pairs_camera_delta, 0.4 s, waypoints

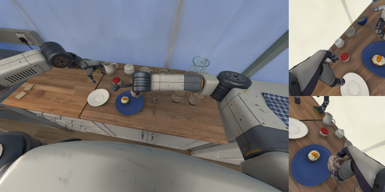R -45 -21 572, 0 57 82, -19 -81 56, 38, tips 15 21 125, 24 73 125, 6 73 126, -10 40 66, -21 39 60. L -271 -116 572, 0 57 82, -42 75 -51, 66, tips 15 -6 124, 24 -87 125, 7 -87 125, -10 -40 66, -21 -39 59. Base. Camera 591, 0 -56 -83

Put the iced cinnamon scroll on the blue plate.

R: position x=-19 y=+33 z=+52 rotation rx=+0.5 ry=+0.6 rz=+0.8 grip=-2 thumb thumb_x=+0 thumb_y=+1 thumb_z=+0 index index_x=+0 index_y=+0 index_z=+0 middle middle_x=+1 middle_y=+0 middle_z=-1 ring ring_x=+0 ring_y=+0 ring_z=+0 little little_x=+0 little_y=+0 little_z=+0 | L: position x=-21 y=-16 z=-4 rotation rx=+0.1 ry=-0.1 rz=+0.1 grip=+1 thumb thumb_x=+0 thumb_y=+0 thumb_z=+0 index index_x=+0 index_y=+0 index_z=+0 middle middle_x=+0 middle_y=+0 middle_z=+0 ring ring_x=+0 ring_y=+0 ring_z=+0 little little_x=+0 little_y=+0 little_z=+0 | base forward=+0 left=+0 turn_left=+0.0
